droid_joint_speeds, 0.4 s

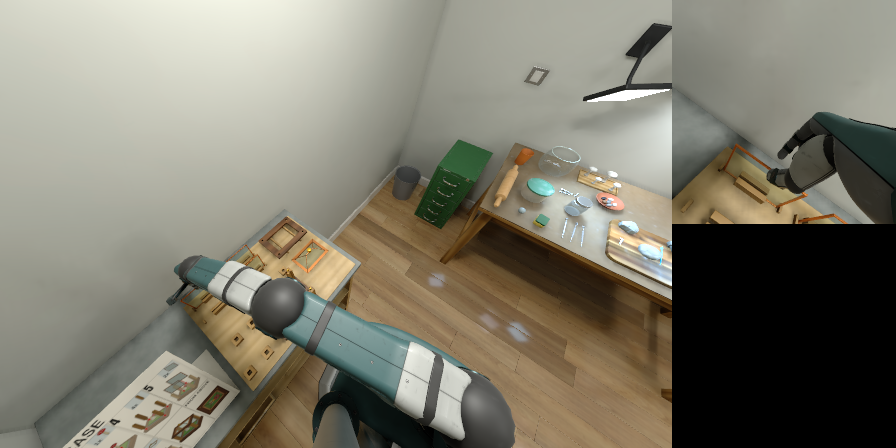R joints -93 75 49 18 16, 0 774 986, -16 3 -99, 17 99 1, 10, tips 15 29 124, 15 64 126, 6 44 74. Torso joints 816. Base. Head 28 56. Camera 2 207 1756, 49 27 -83, 48 -88 0

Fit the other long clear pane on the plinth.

[0.00, 0.20, -0.16, -0.04, 0.00, 0.90, 0.000, 0.000, 0.000, 0.000, 0.000, 0.000, 0.000, 0.000, 0.000, 0.001, 0.000, 0.000, 0.000, 0.00, 0.00]
